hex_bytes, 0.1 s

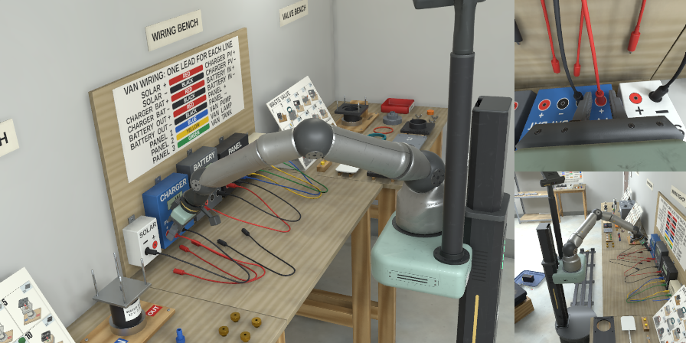R -311 858 1598, -51 82 25, -44 0 -90, 30. Base. Camera 951, -3 39 92, 100 8 0

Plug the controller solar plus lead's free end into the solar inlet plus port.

80E8057A4800800800B9D800800800
